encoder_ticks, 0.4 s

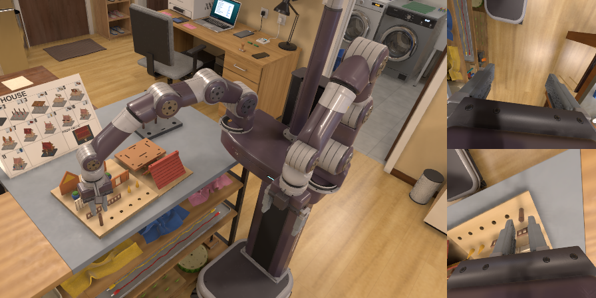R joints 12 59 23 45 0 52 87, 585 -298 103, 0 0 -100, 99 -16 0, 26. L joints 4 -4 11 134 1 39 -4, 303 204 298, 0 -1 -100, 0 100 -1, 94. Torso joints 834. Base. Camera 904 459 1013, -60 -49 -63, -70 71 11
2183,2723,2309,2565,2051,2640,3043,26,2093,2001,2174,3572,2054,2490,1997,94,834,0,0,2048

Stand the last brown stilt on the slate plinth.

2183,2733,2310,2561,2051,2634,3042,26,2093,2001,2174,3571,2054,2491,1998,94,834,0,0,2048
